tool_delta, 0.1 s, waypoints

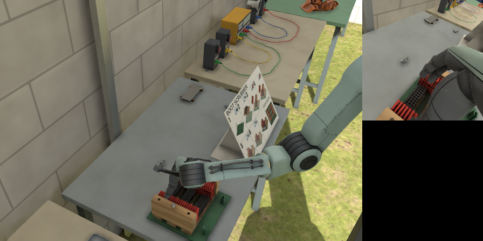R -19 965 834, -33 94 10, 27 0 96, 87, tips 19 5 149, 31 112 150, 8 112 150, -14 48 80. Base. Camera 1942, 1 63 78, 100 -1 0

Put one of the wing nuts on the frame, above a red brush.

R532543516502491474482t500511500i500490500m500489500r500499500 B500500500
